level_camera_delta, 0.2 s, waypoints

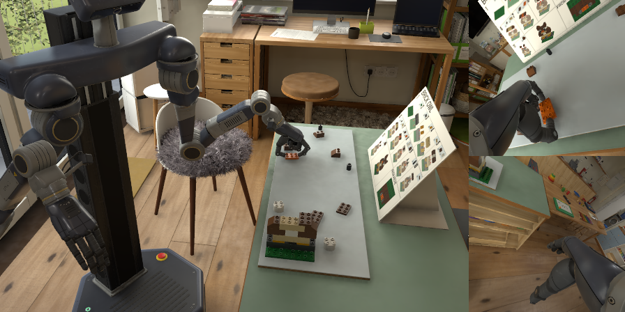R -333 707 763, 0 100 0, 76 0 -64, 96, tips 15 -12 123, 21 106 124, 4 106 125, -13 107 122, -28 104 102. L 199 827 1369, 0 100 0, -100 0 -4, 26, tips 17 -19 107, 17 -76 108, 6 -43 66, -9 -41 58, -21 -40 53. Base. Camera 1601, 0 51 86, 100 0 0

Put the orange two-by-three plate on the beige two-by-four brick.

R500500500500500500500 L500488497500501500485t500496498i501506498m500500498r499499499l500499499 B500500500
